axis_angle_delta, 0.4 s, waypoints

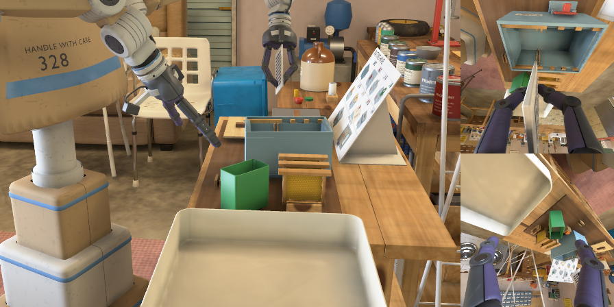R 475 -72 265, 26 48 -84, -88 47 0, 126, tips 0 -74 146, 0 74 147. L 438 393 258, 21 -41 -89, 84 54 -5, 0, tips 0 6 146, 0 -8 146. Base. Camera 1049 -942 608, -46 81 -35, 87 49 0

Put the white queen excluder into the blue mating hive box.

right position: 0.0 0.0 0.0; thumb: 0.0 0.0 0.0; index: 0.0 0.0 0.0
left position: 0.1 0.0 0.0; rotation: 0.89 0.46 0.00 8.1; thumb: 0.0 -1.5 -0.7; index: 0.0 2.3 -1.3
base: 0.0 0.0 0.0
